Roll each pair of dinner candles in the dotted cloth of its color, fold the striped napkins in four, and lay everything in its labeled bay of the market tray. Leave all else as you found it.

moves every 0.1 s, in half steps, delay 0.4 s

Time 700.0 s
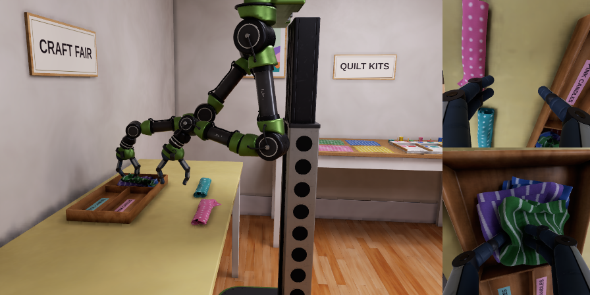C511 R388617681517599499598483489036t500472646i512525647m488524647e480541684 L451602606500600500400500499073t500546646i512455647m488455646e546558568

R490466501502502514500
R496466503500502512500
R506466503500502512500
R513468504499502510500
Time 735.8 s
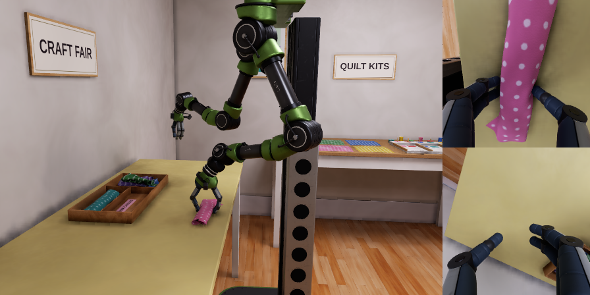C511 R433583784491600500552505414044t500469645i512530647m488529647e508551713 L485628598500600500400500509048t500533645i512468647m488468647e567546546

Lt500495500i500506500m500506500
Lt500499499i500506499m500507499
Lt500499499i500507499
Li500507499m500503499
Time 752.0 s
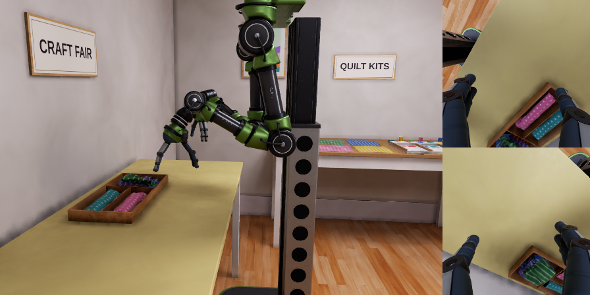C511 R466578745491600501554506416121t500430646i512568647m488569647e543559681 L459577569500600500410500456126t500576645i512426646m488426646e554556576

R433516434505470509500t500511500i500488500m500489500
R433516434505470509500t500511500i500488500m500489500
R433516434507470509500t500511500i500488500m500489500
R433516434507470509500t500512500i500488500m500489500
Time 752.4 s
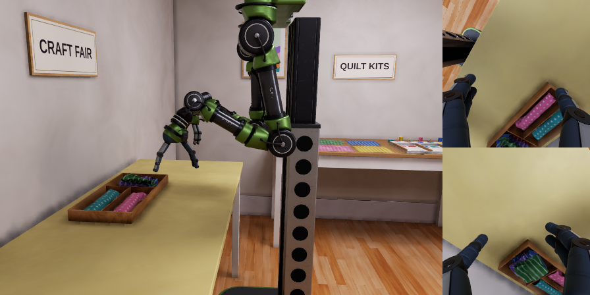C511 R454581734486599503567512427088t500447646i512552647m488553647e545559682 L459577569500600500410500456126t500576645i512426646m488426646e554556576

R433516434507470509500t500511500i500494500m500488500
R433516434505470509500t500505500i500495500m500495500
R433516436505470509500t500504500i500496500m500494500
R433516436505470509500t500503499m500498499
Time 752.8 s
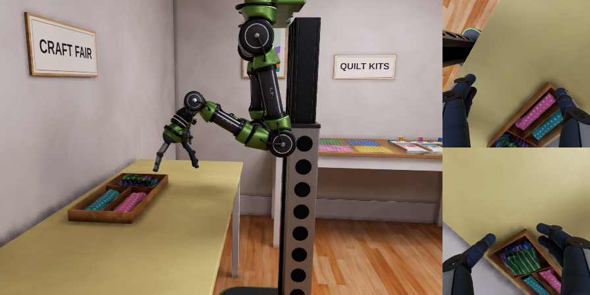C511 R442584723481598504579518441063t500460646i512538647m488541647e544559684 L459577569500600500410500456126t500576645i512426646m488426646e554556576

R435518436507470509500t500509498i500493499m500493499
R433520436505470509500t500501500i500499500m500498500
R433520436505470509500
R433522438505470507500t500496501
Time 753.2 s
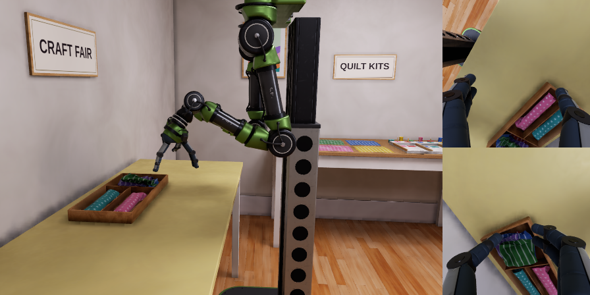C511 R431587713476597505586524455048t500467646i512532647m488533647e541559685 L459577569500600500410500456126t500576645i512426646m488426646e554556576

R433524438507472507500
R431528441505476507500
R432532443503484506500
R432536445501490504500
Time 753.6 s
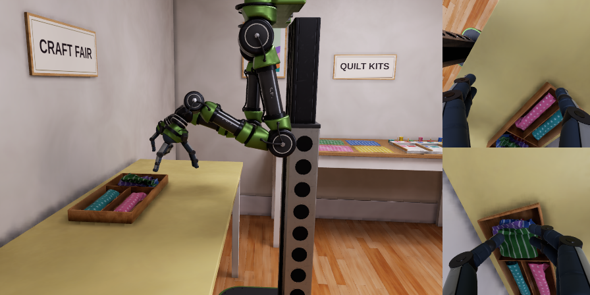C511 R417591700470595503592530474042t500470645i512529647m488529647e534560687 L459577569500600500410500456126t500576645i512426646m488426646e554556576

R435538448
R439538454
R446534459
R460524469
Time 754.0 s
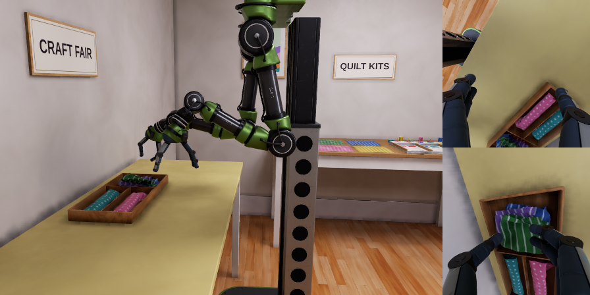C511 R406595691467594502593533487043t500469646i512530647m488530647e527559687 L459578569500600500410500456126t500576645i512426646m488426646e554556576

R475516479
R488506489
R496502497
hold
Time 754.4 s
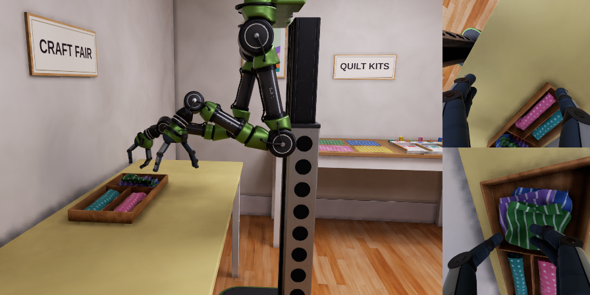C511 R394603682466594502593534489044t500469646i512530647m488530647e515557685 L459578569500600500410500456126t500576645i512426646m488426646e554556576

hold
hold
R502504500
R500508500
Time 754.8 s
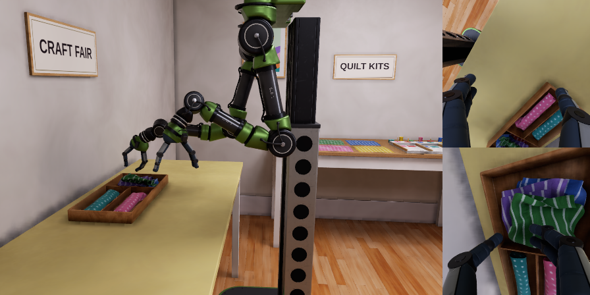C511 R391604680466594502593534489044t500469646i512530647m488530647e513557684 L459577569500600500410500456126t500576645i512426646m488426646e554556576

R498516500
R494520501
R494524501
R494524501
R494524501
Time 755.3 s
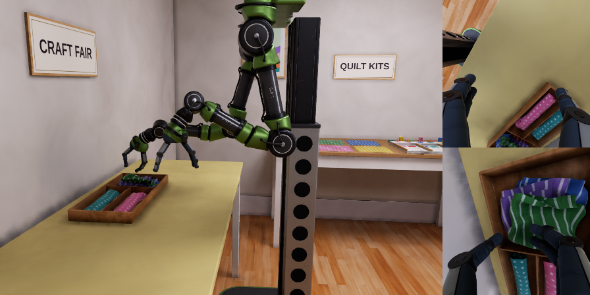C511 R391605680466594502593534488044t500469646i512530647m488530647e513557684 L459578569500600500410500456126t500576645i512426646m488426646e554556576

R492522501
R486518502
R480512503
R476506503
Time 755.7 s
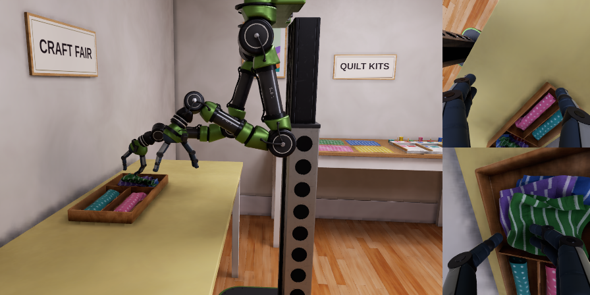C511 R390610680466594502593534489044t500469646i512530647m488530647e511556684 L459578569500600500410500456126t500576645i512426646m488426646e554556576

R476502501
R474498501
R476498501
R474498503
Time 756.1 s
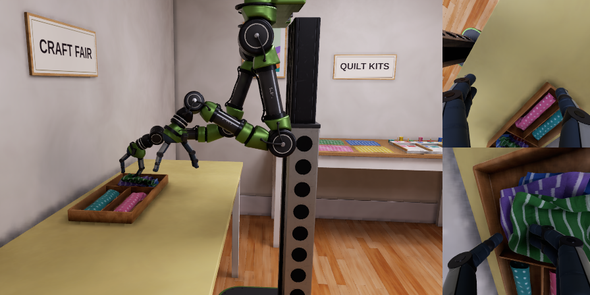C511 R387613680466594502593534488044t500469646i512530647m488530647e509555684 L459577569500600500410500456126t500576645i512426646m488426646e554556576

R474500503
R474500501
R474500501
R474500501
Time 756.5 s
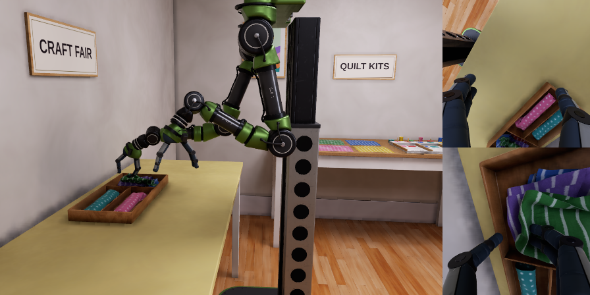C511 R382613681466594502593534489044t500469646i512530647m488530647e504554684 L459578569500600500410500456126t500576645i512426646m488426646e554556576

R476498503
R478492503
R482486502
R488480500
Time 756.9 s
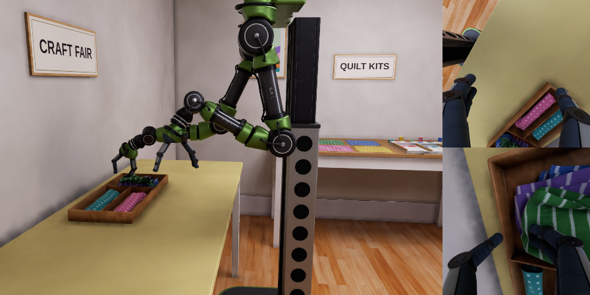C511 R377613681466594502593534489044t500469646i512530647m488530647e498552684 L459577569500600500410500456126t500576645i512426646m488426646e554556576

R494474499
R498470500
R500470500
R500474502
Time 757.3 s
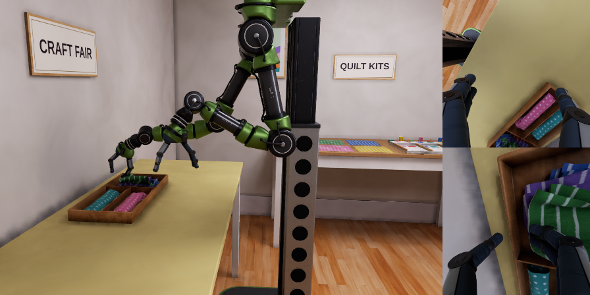C511 R373612681466594502593534488044t500469646i512530647m488530647e494550684 L459578569500600500410500456126t500576645i512426646m488426646e554556576

R500476500
R500482500
R500486500
hold
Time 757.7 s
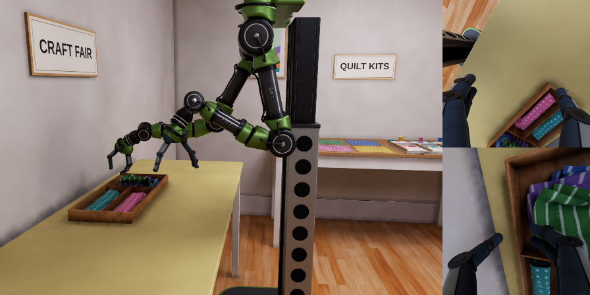C511 R372607681466594502593534489044t500469646i512530647m488530647e494549684 L459577569500600500410500456126t500576645i512426646m488426646e554556576

hold
hold
R511496507500504500500
R520494513498506500500
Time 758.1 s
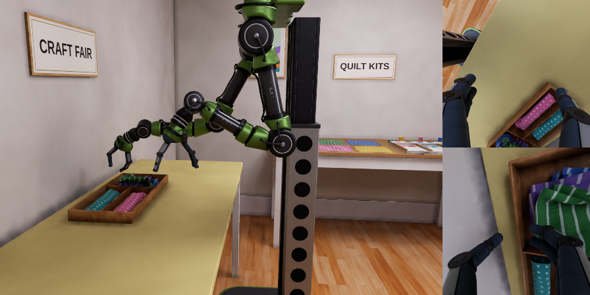C511 R372605681466594502593534489044t500469646i512530647m488530647e494549684 L459578569500600500410500456126t500576645i512426646m488426646e554556576

R531492524498510500500
R540490531496512501500
R547492536494514501500
R551494535494514501500
R551498535494514501500
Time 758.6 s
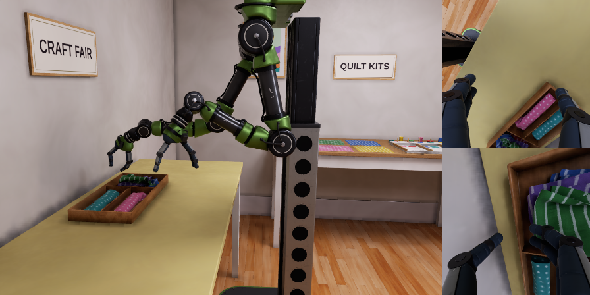C511 R373604682466594502593534487044t500469646i512530647m488530647e495550684 L459578569500600500410500456126t500576645i512426646m488426646e554556576

R553502531496514501500
R552504529496516501500
R554508529496516499500
R550508526496514501500
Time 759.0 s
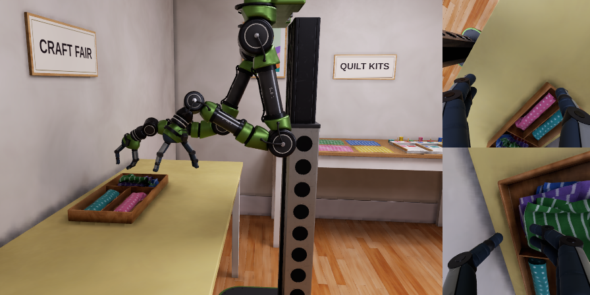C511 R382603689466594502591534478044t500469646i512530647m488530647e505554686 L459577569500600500410500456126t500576645i512426646m488426646e554556576

R545508522496512501500
R534506516496508501500
R524504511498506500500
hold
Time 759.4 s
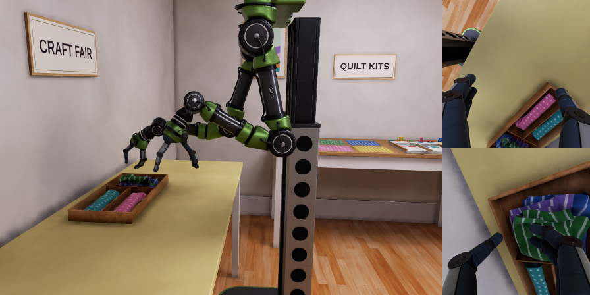C511 R390604693466594502589533470044t500469646i512530647m488530647e511556687 L459577569500600500410500456126t500576645i512426646m488426646e554556576

hold
hold
Ri500492500
Ri500491499
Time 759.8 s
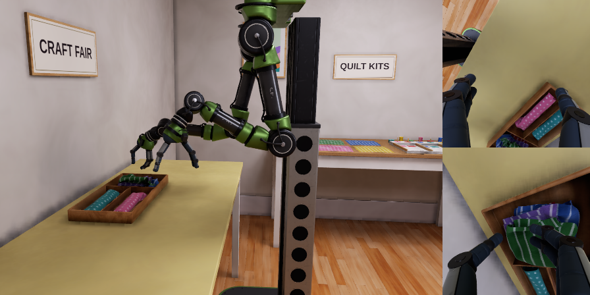C511 R396605696466594502587533464044t500469646i512530647m488530647e517558687 L459577569500600500410500456126t500576645i512426646m488426646e554556576

Ri500489497
Ri500489497
Ri500489497
Ri500489496
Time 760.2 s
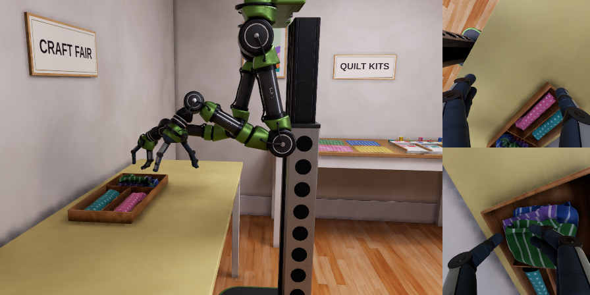C511 R396606697466594502587533463042t500469646i512527647m488530647e517558687 L459578569500600500410500456126t500576645i512426646m488426646e554556576

Ri500489496
Ri500490495
Ri500490495
Ri500490495
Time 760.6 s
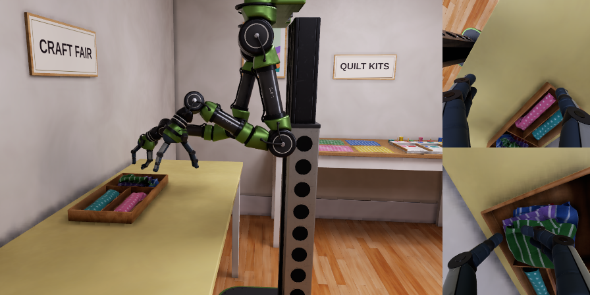C511 R396606697466594502587533463036t500469646i512514644m488530647e517558687 L459577569500600500410500456126t500576645i512426646m488426646e554556576

Ri500490494
Ri500491494
Ri500491494
Ri500492494
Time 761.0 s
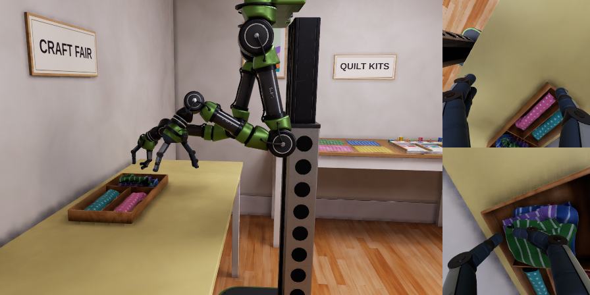C511 R396606697466594502587533463030t500469646i512502638m488530647e517558687 L459577569500600500410500456126t500576645i512426646m488426646e554556576

R498506502i500494495
R495516505i500496496
R487528506i500498496
R483536506
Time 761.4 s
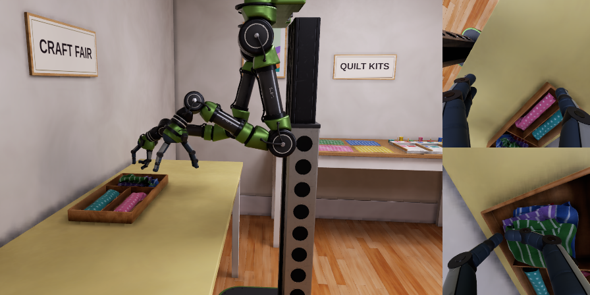C511 R396606697466594502587533463024t500469646i512491631m488530647e517558687 L459577569500600500410500456126t500576645i512426646m488426646e554556576

R481538507
R485536506
R489526506
R492516503
